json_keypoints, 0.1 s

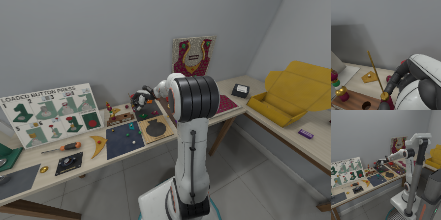R 658 51 78, -2 67 -74, 100 3 1, 7, tips 24 45 154, 26 84 157, 9 64 89, -15 61 80, -31 59 72. Base. Camera 16 118 595, 67 -34 -66, -45 -89 0
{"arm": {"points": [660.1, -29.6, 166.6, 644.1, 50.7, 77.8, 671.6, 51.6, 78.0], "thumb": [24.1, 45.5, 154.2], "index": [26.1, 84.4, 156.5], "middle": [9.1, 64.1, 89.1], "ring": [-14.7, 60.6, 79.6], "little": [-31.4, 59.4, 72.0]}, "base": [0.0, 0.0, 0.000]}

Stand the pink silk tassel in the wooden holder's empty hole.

{"arm": {"points": [659.3, -26.9, 159.4, 646.9, 60.6, 77.7, 666.9, 61.1, 77.6], "thumb": [25.5, 57.7, 149.3], "index": [27.8, 72.0, 150.3], "middle": [9.1, 64.1, 89.0], "ring": [-14.2, 60.3, 79.3], "little": [-30.7, 59.4, 71.9]}}
